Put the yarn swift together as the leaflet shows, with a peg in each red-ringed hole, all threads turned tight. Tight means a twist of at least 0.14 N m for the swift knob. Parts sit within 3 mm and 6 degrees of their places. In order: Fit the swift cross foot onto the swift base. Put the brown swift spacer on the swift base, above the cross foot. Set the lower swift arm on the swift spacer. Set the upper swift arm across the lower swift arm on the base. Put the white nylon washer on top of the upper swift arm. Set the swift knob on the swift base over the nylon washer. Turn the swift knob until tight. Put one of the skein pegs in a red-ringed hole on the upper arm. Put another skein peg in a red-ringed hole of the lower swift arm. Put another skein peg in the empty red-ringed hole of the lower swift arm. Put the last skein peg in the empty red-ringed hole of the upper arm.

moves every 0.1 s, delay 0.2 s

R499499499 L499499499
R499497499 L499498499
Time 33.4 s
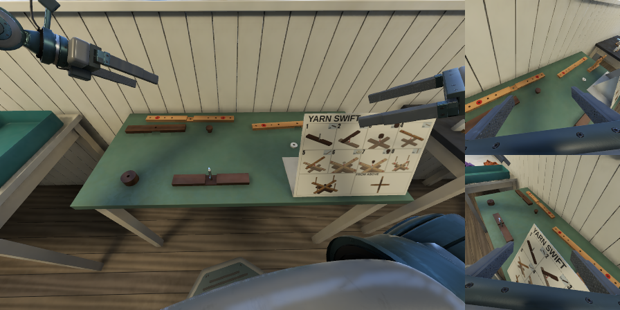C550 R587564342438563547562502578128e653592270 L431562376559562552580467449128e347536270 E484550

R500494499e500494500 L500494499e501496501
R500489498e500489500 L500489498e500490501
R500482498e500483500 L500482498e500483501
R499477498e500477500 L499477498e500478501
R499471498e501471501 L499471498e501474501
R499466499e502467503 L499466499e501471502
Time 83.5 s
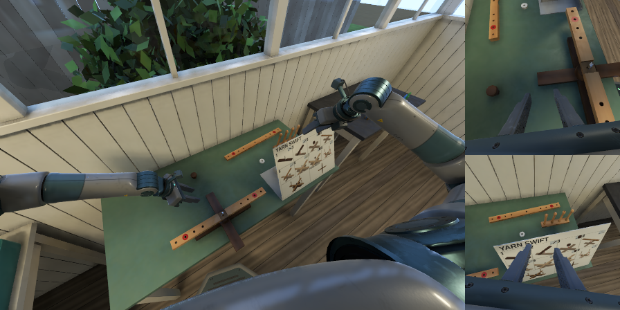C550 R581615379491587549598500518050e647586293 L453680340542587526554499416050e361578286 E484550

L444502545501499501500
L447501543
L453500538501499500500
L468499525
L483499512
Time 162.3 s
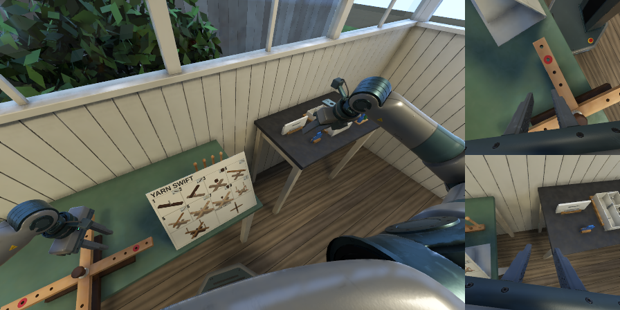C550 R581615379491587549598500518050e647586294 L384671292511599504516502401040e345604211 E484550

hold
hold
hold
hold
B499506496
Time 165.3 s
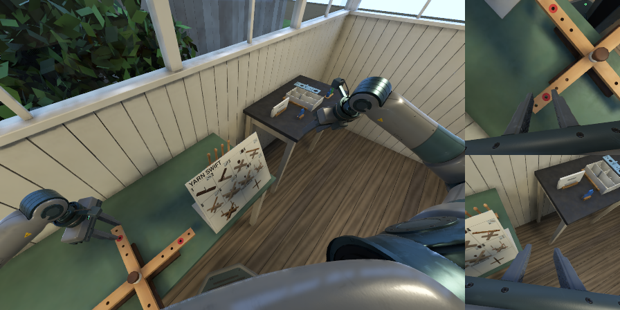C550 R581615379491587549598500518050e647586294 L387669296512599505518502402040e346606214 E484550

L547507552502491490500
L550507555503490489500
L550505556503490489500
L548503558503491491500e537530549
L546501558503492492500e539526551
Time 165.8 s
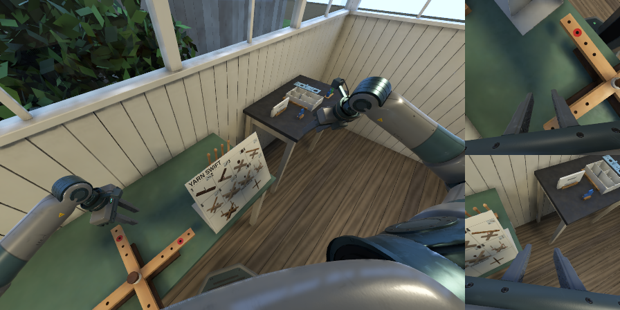C550 R581615379491587549598500518050e647586294 L402672312522597507527501404040e356618229 E484550

L545501559503493493500
L545501559503494494500
L545500559503494495500
L545500559503494495500
L544500559503495495500
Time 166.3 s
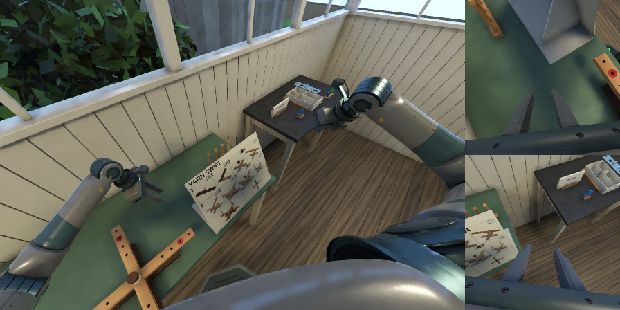C550 R581615379491587549598500518050e647586294 L421673336532594513538500407040e371628249 E484550

L543501559503495495500e543504548
L543501559503495495500e545501547
L543502559503495496500e546498546
L543502560503495496500e546493546
L542504559503495496500e546490544
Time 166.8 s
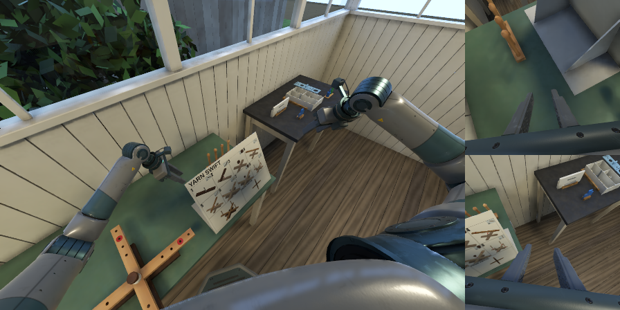C550 R581615379491587549598500518050e647586294 L439674361538591518544500410040e387631269 E484550

L539508555504495495500e544490539
L534510548504495496500e540490532
L522509532503496497500
hold
L502501505
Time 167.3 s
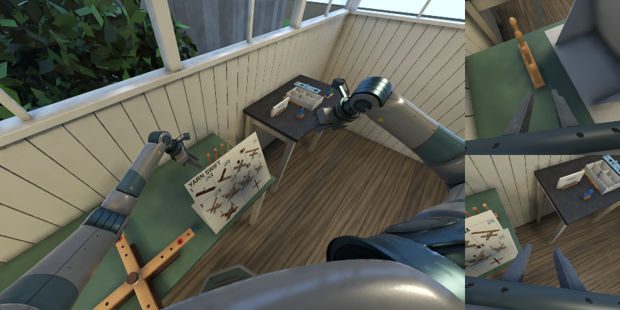C550 R581615379491587549598500518050e647586293 L457677386542587524550499414040e408626288 E484550

hold
hold
hold
hold
hold
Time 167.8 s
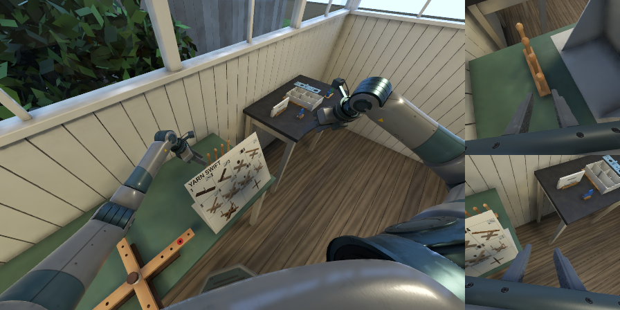C550 R581615379491587549598500518050e647586294 L459678389543587526552500414040e409626289 E484550

L499499498
hold
hold
hold
hold
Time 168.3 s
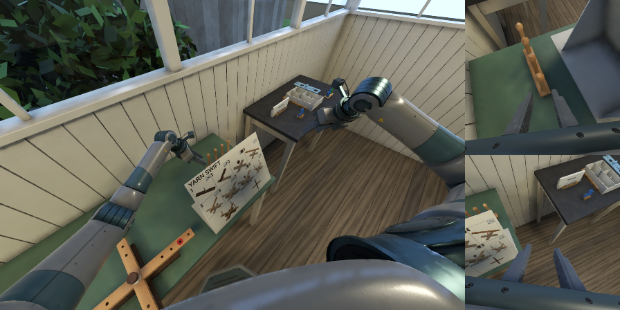C550 R581615379491587549598500518050e647586293 L459678389543587526552500414040e409626289 E484550

L509507504
L519515510
L525520513
L523519512501499500500
L514512507
hold
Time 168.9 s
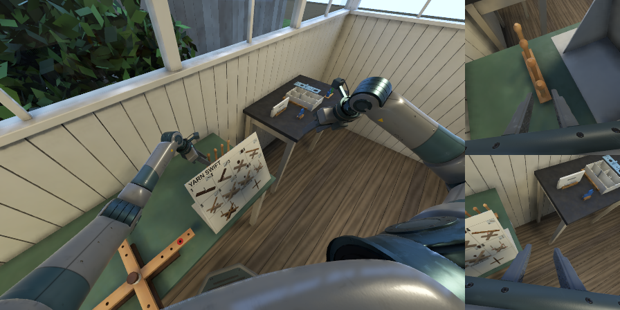C550 R581615379491587549598500518050e647586293 L464683392543587525552500414040e413626291 E484550

L501501500
hold
L500499499
L500499499500500500460
hold
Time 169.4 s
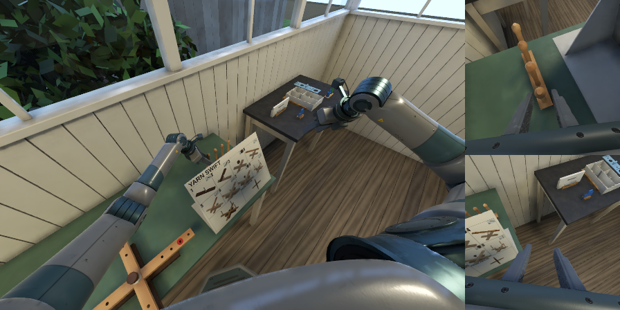C550 R581615379491587549598500518050e647586294 L467686393542587526552500415040e417625293 E484550

hold
hold
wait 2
L499485499
L498472496
L487466485500498500500e482504490
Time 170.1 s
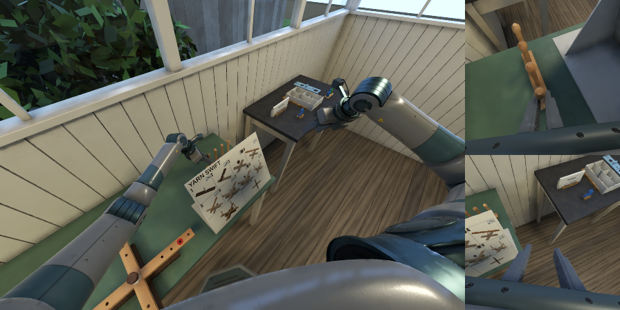C550 R581615379491587549598500518050e647586293 L467685393542587526552500415011e417625293 E484550

L476469470500496500500e471513476
L463477457500494499500e462521462
L458482450500493499500
L455487446500494499500
L455489445499494500500
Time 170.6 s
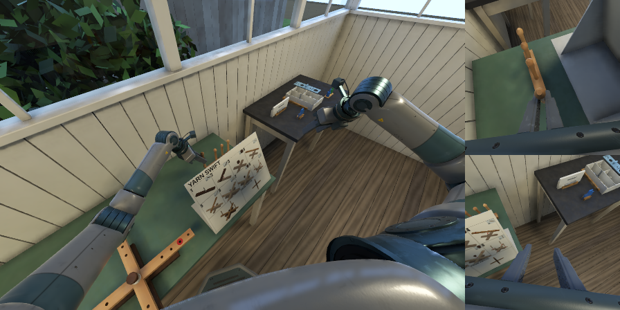C550 R581615379491587549598500518050e647586293 L458673383541586530558501418011e404630282 E484550

L455491445499494500500
L455491445499494499500e463510449
L455492445499494499500
L455493444499494499500
L454493444499494500500
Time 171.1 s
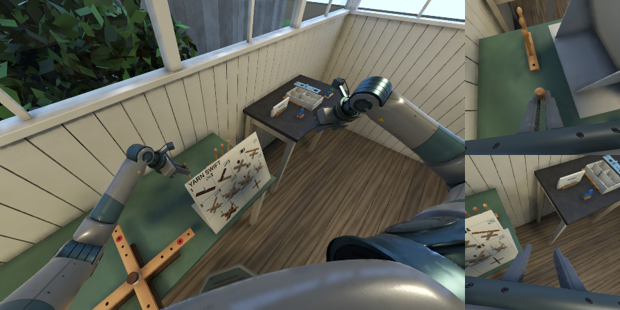C550 R581615379491587549598500518050e647586294 L441670363538586533564501423011e391635266 E484550

L454494444500494500500
L454494445500493500500e467495441
L455495445500493500500e470492439
L455495445499493500500e471489439
L455495445500493500500
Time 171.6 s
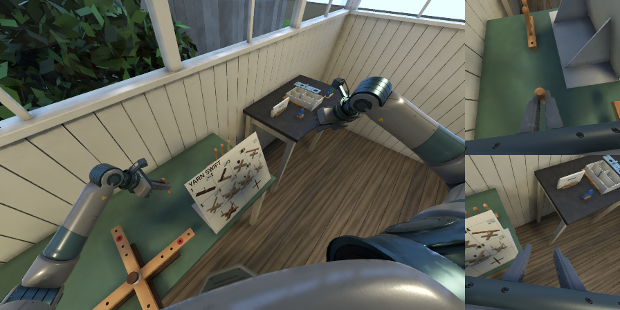C550 R581615379491587549598500518050e647586294 L423667341535586536571501430011e376635242 E484550

L455495445500493500500
L455496445500493500500
L455497446499493500500
L455498446499492500500e480468433
L455499446500491500500e485466432
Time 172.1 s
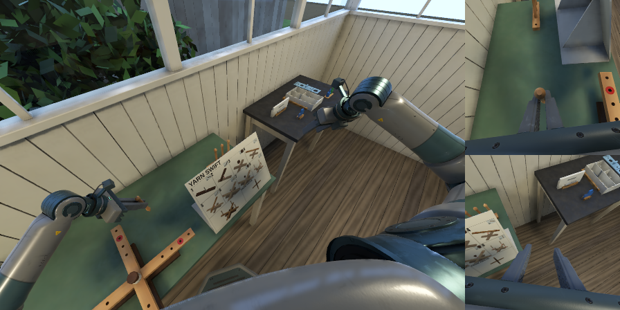C550 R581615379491587549598500518050e647586294 L403666317531586540579501438011e362626210 E484550

L456500446500491500500e490466432
L459504450500490500500
L464507456500490500500
L476507470
L487504484500496501500
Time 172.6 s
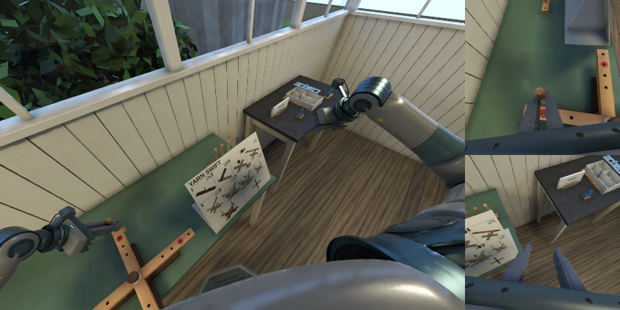C550 R581615379491587549598500518050e647586294 L385666297526586544586500449011e358613183 E484550

hold
hold
L500500499
hold
hold
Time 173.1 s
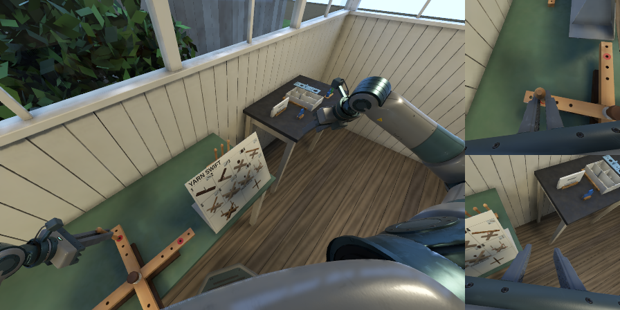C550 R581615379491587549598500518050e647586294 L382668293524586545588501452011e359611178 E484550

hold
L501500499
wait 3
L500500502499500500500
L500502504
L499504504
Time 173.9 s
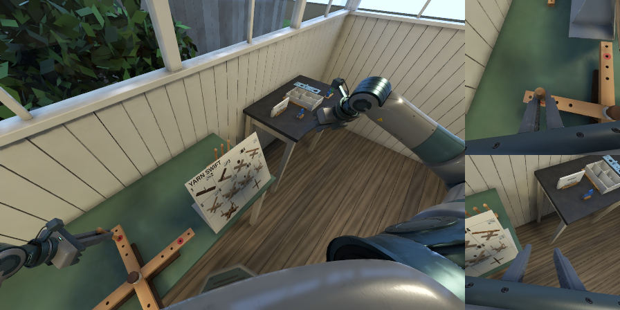C550 R581615379491587549598500518050e647586294 L382668293524586544588500452011e359612179 E484550

L500505502
L500506500
L500506499
L500507499
L500507499
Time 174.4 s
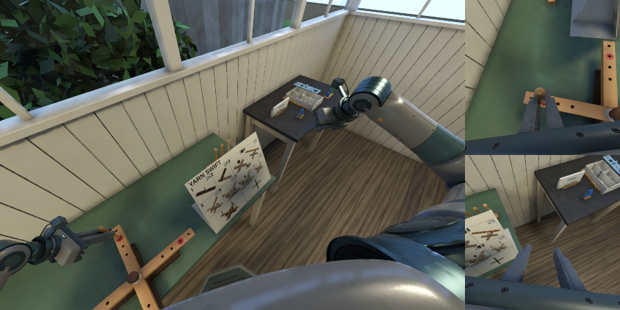C550 R581615379491587549598500518050e647586294 L382670295524587544588500452011e359613180 E484550

hold
L500503499
hold
L500500499
hold
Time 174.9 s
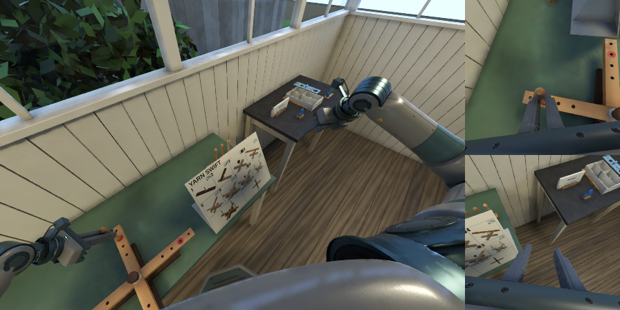C550 R581615379491587549598500518050e647586294 L382672295524587544588500452011e360614180 E484550

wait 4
L499499500
hold
hold
L500499499
hold
hold
L502502501501502500500
L504505502501503500500
L504505502501503500500
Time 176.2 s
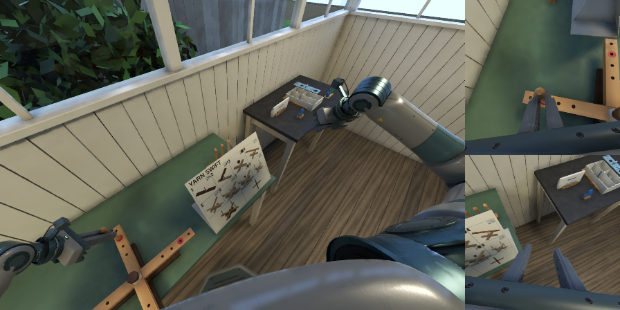C550 R581615379491587549598500518050e647586294 L382672295524587544588500452011e360614180 E484550

hold
hold
L501500499500500500528
hold
hold
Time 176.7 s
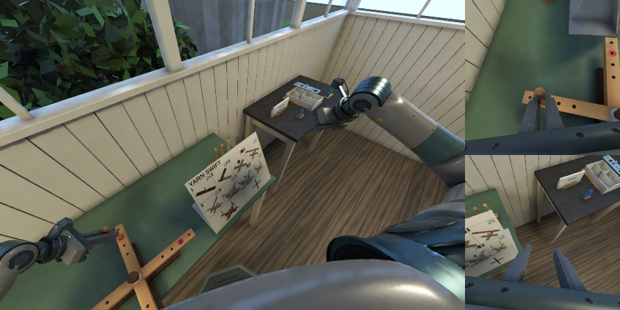C550 R581615379491587549598500518050e647586294 L383674296525586544586500450012e360615181 E484550

L500499499
L500497499
L500488499
L502479502501501500500
L511478516501504500500
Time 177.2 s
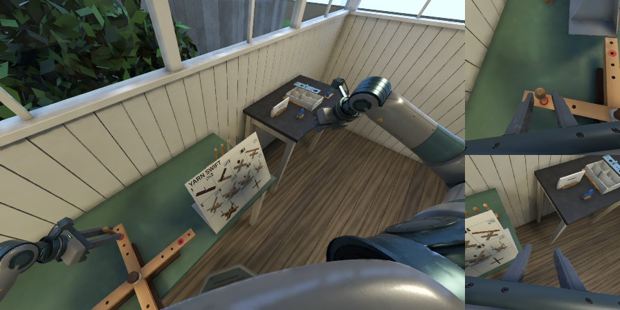C550 R581615379491587549598500518050e647586294 L383674296525587543586500450039e360615181 E484550

L523483532500508499500
L533491547500509499500
L538497555500509500500
L541501557500508500500
L542502557500508500500
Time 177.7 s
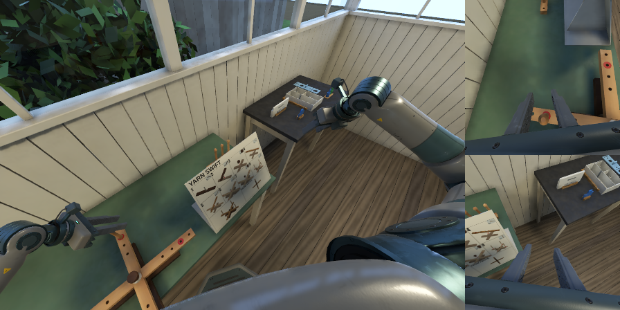C550 R581615379492587549598499518050e647586295 L390667306529586542582500443039e357616192 E484550

L543502557500507500500e525532572
L543502557500507500500e528528572
L544503556500507500500e530523570
L543503556501507500500e530517568
L544503556501507500500e532513567
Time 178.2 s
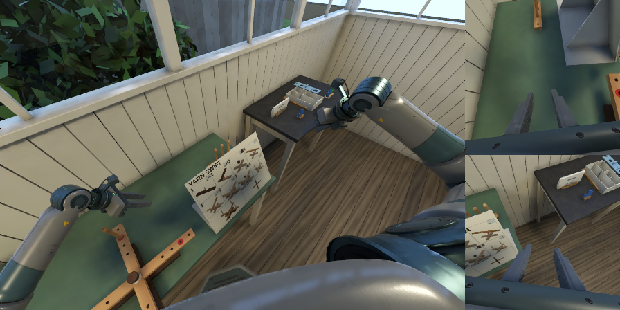C550 R581615379491587549598500518050e647586294 L409669332533587537575499434039e367631227 E484550

L544502555501506500500
L545501555500506500500
L545501554500506501500
L546500554501507501500
L546500553501507500500e539495560
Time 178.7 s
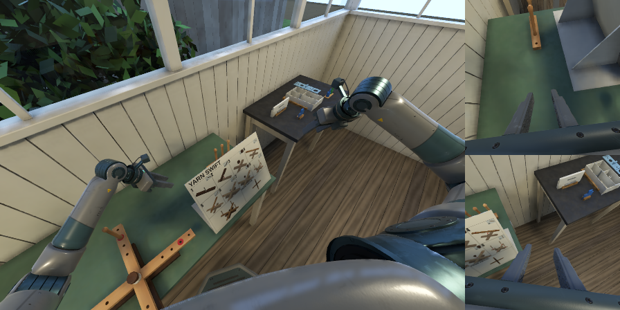C550 R581615379491587549598500518050e647586294 L428671355537587534569499427039e380635253 E484550

L547500553501507500500e541492558
L547500552501506500500e543488557
L548500551501506500500e544484556
L548500551501506500500e545480554
L549501550501507500500e547477553
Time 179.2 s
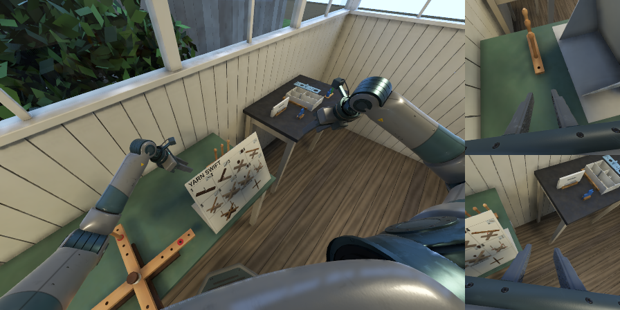C550 R581615379491587549598500518050e647586294 L445671375540587531562500421039e393632272 E484550

L549504548501507500500e549474551
L544512541501506500500e548476544
L536519532500505500500e543479534
L523518519
hold
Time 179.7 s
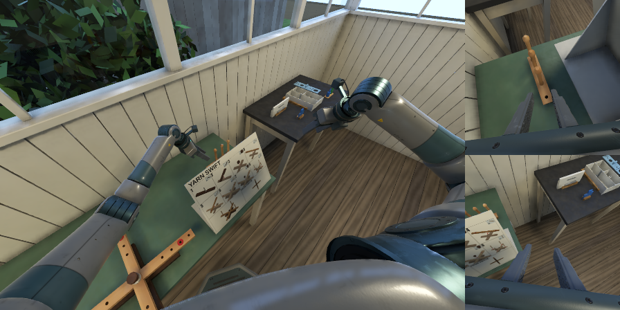C550 R581615379491587549598500518050e647586293 L465674394543587526554499416039e412623293 E484550

hold
hold
L499499499501500500500
L500499499
L504504502
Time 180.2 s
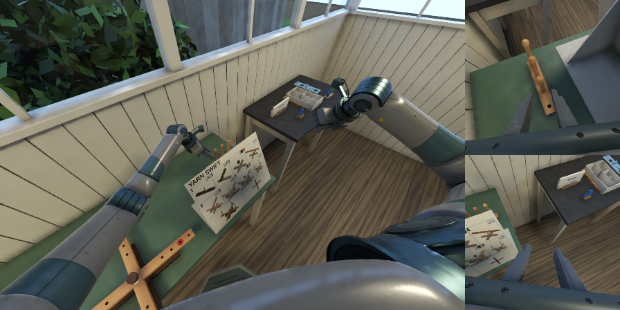C550 R581615379491587549598500518050e647586293 L469678398543587526552499415039e419620298 E484550

L512513506501500501500
L518519509
L520520510
L516515508
L509508505
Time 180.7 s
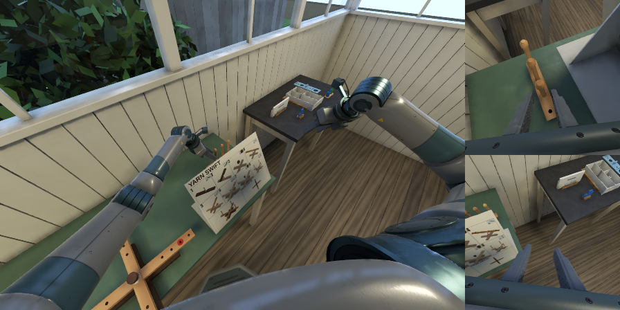C550 R581615379491587549598500518050e647586293 L473682400543587526552500414039e422619299 E484550

L503503501
hold
hold
L499499498500500500461
hold
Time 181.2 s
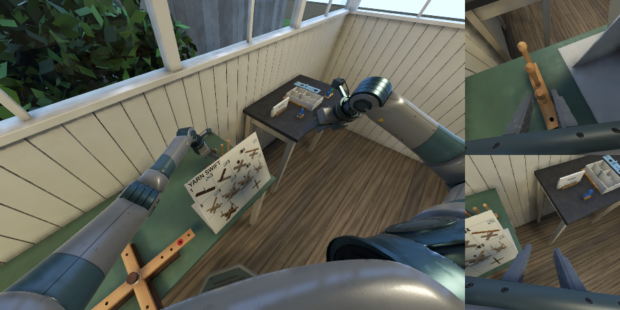C550 R581615379491587549598500518050e647586293 L476685402542587526552501415039e428617302 E484550

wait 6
L499498498
hold
hold
hold
L499485499
L497472497
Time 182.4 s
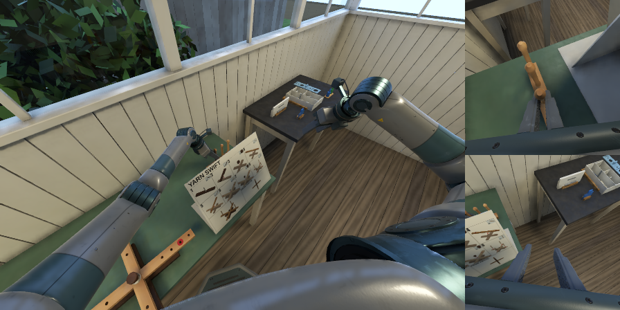C550 R581615379491587549598500518050e647586293 L476685402542587526552501414011e427617302 E484550

L486465486500505500500
L472469472500510500500
L461477458500513499500e456515477
L456484449500513499500
L456488443499512499500
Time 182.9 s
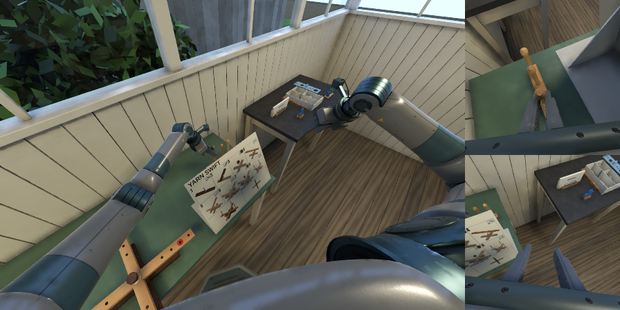C550 R580615378491587549598500518050e646586293 L471676398543587524547501412011e416620298 E484550

L458491439499511499500
L462492436499511499500
L466493434499510499500e457515457
L469493432499510500500e461513455
L472493430498509500500e463511454
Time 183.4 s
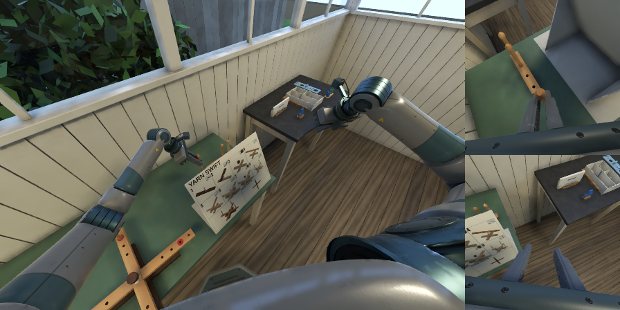C550 R581615379491587549598500518050e647586293 L454671375547587518533502406011e396628281 E484550

L476493429498509500500e464509453
L480493428499509499500e466507452
L484493427499509499500e468506451
L488493426499509499500e470504450
L492493425499508500500e473502450
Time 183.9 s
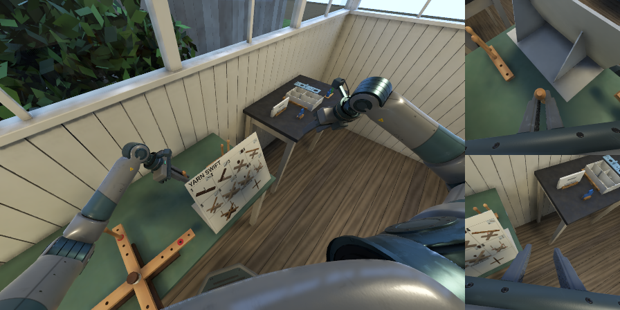C550 R581615379491587549598500518050e647586294 L445669351548587512523501403011e384631265 E484550

L496494425499508500500e475500450
L500494425499507499500e478499450
L503495426499507499500e480498451
L507496426499507499500e483497452
L511498427499507499500e486497453
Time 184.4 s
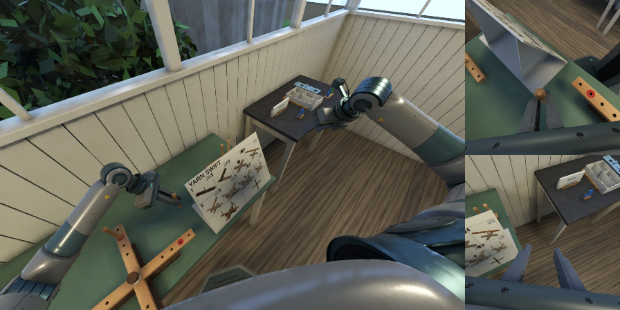C550 R581615379491587549598500518050e647586294 L442666321549587507512501401011e373632244 E484550

L514504433499506499500e492499455
L514508443499505499500
L511508462
L506505480
hold
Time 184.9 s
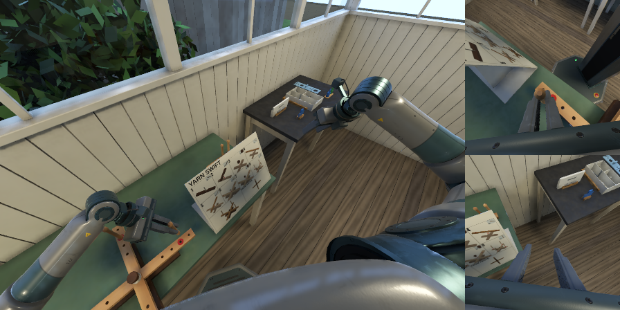C550 R581615379491587549598500518050e647586294 L446666294550587503504501400011e367632224 E484550

hold
hold
hold
hold
hold
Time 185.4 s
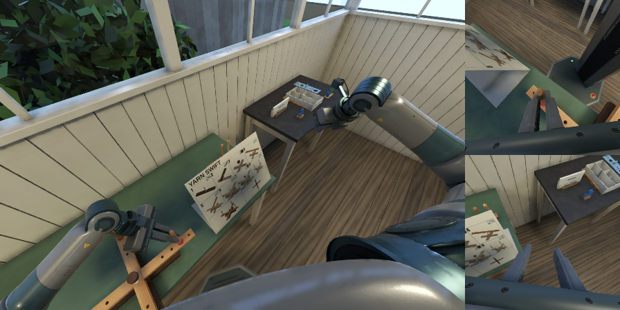C550 R581615379491587549598500518050e647586294 L447668289550587501502500400011e367632221 E484550

L500500499
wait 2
L499502500
L498503502
L498505502499500501500
L498505501
L499506500
L499506499
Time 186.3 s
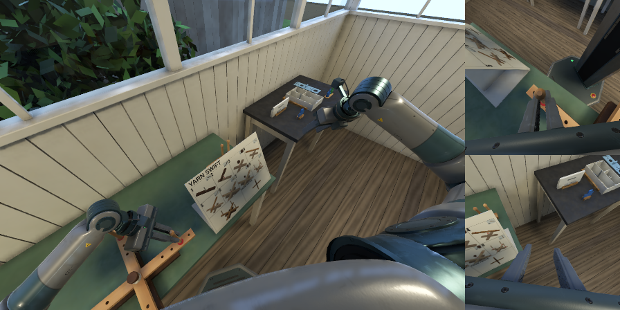C550 R581615379491587549598500518050e647586294 L447669290550587501502500400011e367632221 E484550

L500507499
L500507499
L500505499
hold
hold
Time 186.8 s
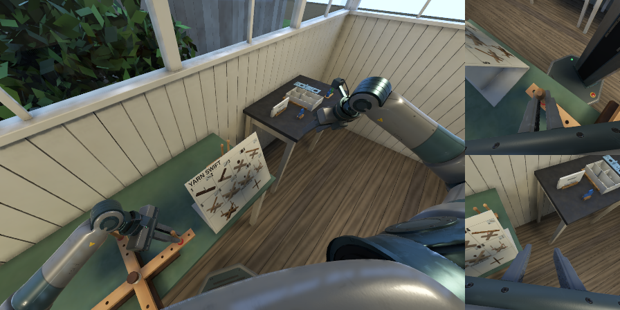C550 R581615379491587549598500518050e647586294 L447672290549587500502499400011e368633221 E484550

L499500498
hold
hold
hold
L500502498501501499500
L500504497
